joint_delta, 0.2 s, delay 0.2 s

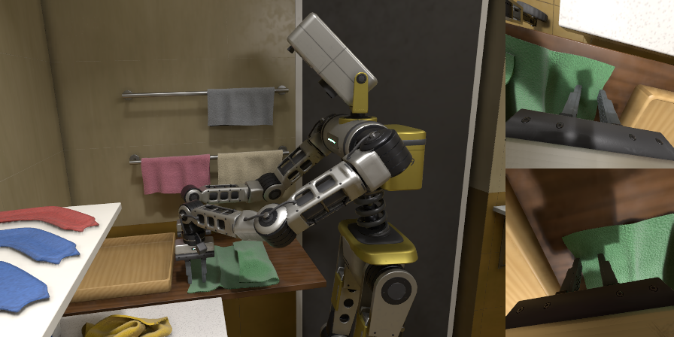R joints 44 5 -30 58 24 -96 -75, 541 -139 15, 0 0 -100, -99 -12 0, 30. L joints 55 2 -60 53 46 -88 -40, 519 29 15, 0 0 -100, 99 12 0, 30. Torso joints 487. Base. Camera 380 1007 571, -4 -97 -23, -100 5 -3

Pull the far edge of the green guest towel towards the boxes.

R501498499490499508498492 L499497499490499506496492 B500500500
